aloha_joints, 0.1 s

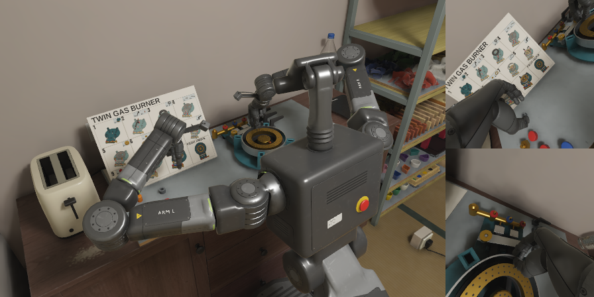R joints 128 34 -119 105 81 -72 91, 535 -151 99, -14 5 -99, 93 -33 -15, 2, tips 14 37 123, 24 53 125, 6 55 124, -10 43 56, -22 42 51. L joints 104 74 -71 132 81 -80 44, 422 252 168, 0 0 -100, -97 26 0, 34, tips 15 -23 124, 23 -71 126, 6 -71 126, -10 -40 66, -22 -39 60. Torso joints 186. Base. Camera -426 557 847, 71 -40 -59, -53 -85 -5
[1.814, 1.292, -1.242, 2.296, 1.417, -1.390, 0.765, 0.35, 0.015, -0.023, 0.124, 0.023, -0.071, 0.126, 0.006, -0.071, 0.126, -0.010, -0.040, 0.066, -0.022, -0.039, 0.060, 2.241, 0.593, -2.070, 1.840, 1.419, -1.254, 1.590, 0.02, 0.014, 0.037, 0.123, 0.024, 0.053, 0.125, 0.006, 0.055, 0.124, -0.010, 0.043, 0.056, -0.022, 0.042, 0.051, 0.186, 0.000, 0.000, 0.000]

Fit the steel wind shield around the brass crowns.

[1.814, 1.293, -1.243, 2.297, 1.417, -1.389, 0.765, 0.35, 0.015, -0.022, 0.124, 0.023, -0.072, 0.126, 0.006, -0.071, 0.125, -0.010, -0.040, 0.066, -0.021, -0.039, 0.060, 2.263, 0.596, -2.051, 1.832, 1.449, -1.278, 1.566, 0.15, 0.015, 0.032, 0.124, 0.024, 0.060, 0.125, 0.006, 0.061, 0.125, -0.010, 0.041, 0.060, -0.021, 0.040, 0.056, 0.186, 0.000, 0.000, 0.000]
